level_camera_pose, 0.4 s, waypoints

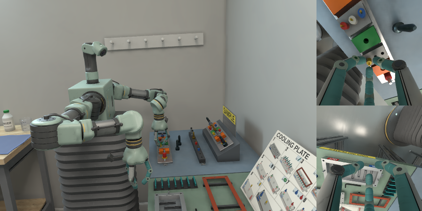R -108 517 867, 0 100 0, 29 0 96, 30, tips 0 -22 147, 20 12 147, -20 12 147. L -20 589 1406, 0 100 0, 100 0 3, 20, tips 0 18 146, 15 -9 146, -16 -9 146. Base. Camera 1502, -1 25 97, 100 6 0
R473629467500600500529500596030t500500500i500500500m500500500 L495647601500600500600500503020t500500500i500500500m500500500 B500500500

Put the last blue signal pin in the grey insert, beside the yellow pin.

R473629467500600500529500596029m501500500 L529640594501600500600499503020t500500501m501500500
